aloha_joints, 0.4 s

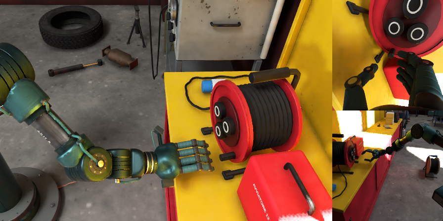R joints -13 72 70 -46 -21 -18, 804 406 788, 53 80 -28, 40 5 91, 46, tips 0 -33 144, 35 31 147, 12 31 147, -12 31 147, -35 31 147. Camera 1046 -59 1501, -45 55 -71, 75 66 3
[-0.219, 1.251, 1.215, -0.801, -0.374, -0.311, 0.36, 0.000, -0.033, 0.144, 0.035, 0.031, 0.147, 0.012, 0.031, 0.147, -0.012, 0.031, 0.147, -0.035, 0.031, 0.147]

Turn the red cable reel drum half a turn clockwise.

[-0.262, 1.303, 1.065, -0.740, -0.326, -0.215, 0.24, 0.000, -0.026, 0.144, 0.035, 0.022, 0.146, 0.012, 0.022, 0.146, -0.012, 0.022, 0.147, -0.035, 0.022, 0.147]
